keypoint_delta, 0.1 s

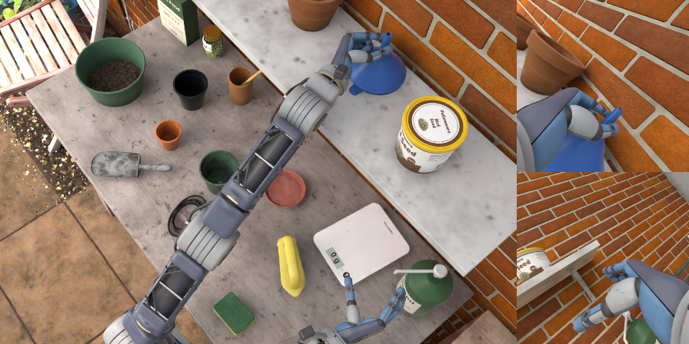R 243 1107 315, 25 -10 96, 93 -23 -27, 81, tips 13 -10 103, 18 89 104, 3 90 105, -11 90 102. L 260 908 746, 97 -4 23, 23 -1 -97, 8, tips 13 -23 105, 13 -50 107, 5 -36 62, -8 -34 55. Camera 1528, 2 89 45, 100 -2 0

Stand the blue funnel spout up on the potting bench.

R500500500 L500500500498500508502500492t500493498i501507497m500500499r500500499
